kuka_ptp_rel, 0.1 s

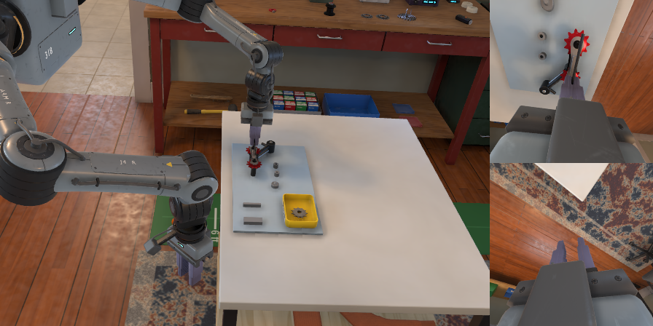R joints 69 53 -89 88 -74 -12 70, 480 -344 111, 0 0 -100, 81 -59 0, 25. L joints 71 31 -89 67 -76 -11 43, 558 240 100, 0 0 -100, -99 -15 0, 3. Torso joints 524. Base. Camera 642 -1099 984, -6 81 -59, 99 13 7

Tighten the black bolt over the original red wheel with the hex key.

L: PTP_REL {A1 0.60, A2 -0.22, A3 -1.08, A4 -0.61, A5 0.55, A6 0.86, A7 12.42}
L: GRIP(0.0)
